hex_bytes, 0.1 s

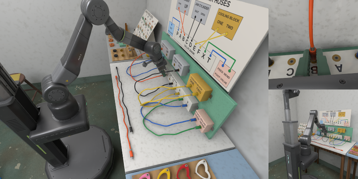R 204 570 777, 43 90 9, -20 0 98, 12. Base. Camera 1439, 0 68 74, 100 0 0

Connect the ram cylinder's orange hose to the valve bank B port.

7E17FE80C800800800FFF800800800
